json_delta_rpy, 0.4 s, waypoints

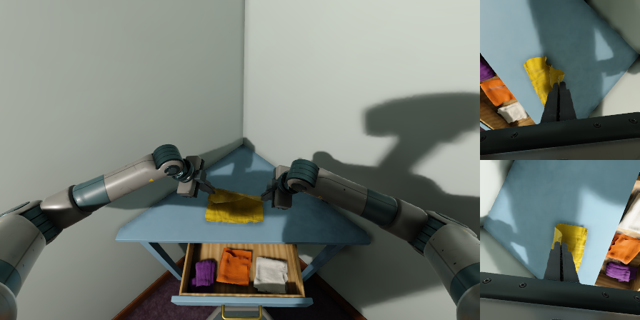R 535 -94 926, 30 27 -91, -95 11 -28, 2. L 560 109 935, 22 -34 -92, 95 -12 27, 2. Base. Head 0 49. Camera 134 0 1596, 66 0 -75, 0 -100 0

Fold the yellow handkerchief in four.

{"right": {"position": {"x": 32.4, "y": 1.3, "z": 4.2}, "rotation": {"roll": -1.6, "pitch": 0.7, "yaw": 3.5}, "grip": 0.00}, "left": {"position": {"x": 18.3, "y": 1.7, "z": -6.5}, "rotation": {"roll": 2.4, "pitch": 0.5, "yaw": 4.9}, "grip": 0.04}, "base": {"forward": 0.0, "left": 0.1, "turn_left": 0.0}}
